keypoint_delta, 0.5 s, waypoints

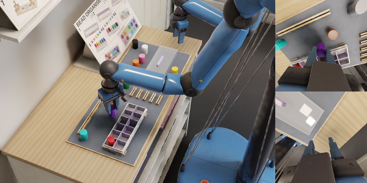R 194 1263 1572, 0 100 0, -37 0 93, 46. L -116 1267 1109, 0 100 0, 82 0 57, 29. Base. Camera 1344, -1 72 69, 100 1 0

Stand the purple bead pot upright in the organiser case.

R500500500 L539466518480501472521501527 B500500500
